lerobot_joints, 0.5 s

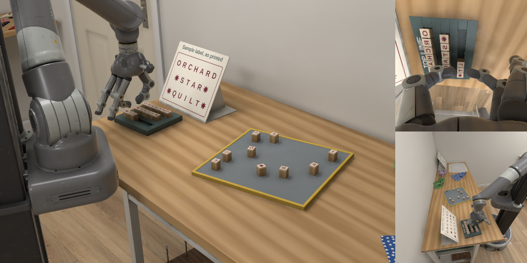R joints -104 31 -54 113 15 62 169, 294 416 72, -2 -1 -100, -88 -47 3, 21, tips 0 -24 158, 30 110 168, 0 21 161, -30 113 166. Torso joints 679. Base. Camera 45 -1201 748, 24 87 -44, 95 -30 -5
{"j1.pos": -104.4, "j2.pos": 30.8, "j3.pos": -54.2, "j4.pos": 113.5, "j5.pos": 15.3, "j6.pos": 62.4, "j7.pos": 168.6, "grip.pos": 14, "thumb_x.pos": 0.0, "thumb_y.pos": -23.6, "thumb_z.pos": 157.7, "index_x.pos": 30.3, "index_y.pos": 110.4, "index_z.pos": 168.1, "middle_x.pos": 0.0, "middle_y.pos": 20.8, "middle_z.pos": 160.6, "ring_x.pos": -30.3, "ring_y.pos": 113.3, "ring_z.pos": 166.1, "t1.pos": 679.0, "forward.pos": 0.0, "left.pos": 0.0, "turn_left.pos": 0.0}

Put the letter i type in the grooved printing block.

{"j1.pos": -93.2, "j2.pos": 27.8, "j3.pos": -55.7, "j4.pos": 115.8, "j5.pos": 12.2, "j6.pos": 62.7, "j7.pos": 156.1, "grip.pos": 14, "thumb_x.pos": 0.0, "thumb_y.pos": -23.5, "thumb_z.pos": 158.4, "index_x.pos": 30.3, "index_y.pos": 124.8, "index_z.pos": 157.2, "middle_x.pos": 0.0, "middle_y.pos": 21.1, "middle_z.pos": 160.5, "ring_x.pos": -30.3, "ring_y.pos": 125.5, "ring_z.pos": 155.9, "t1.pos": 678.9, "forward.pos": 0.1, "left.pos": 0.1, "turn_left.pos": 0.0}
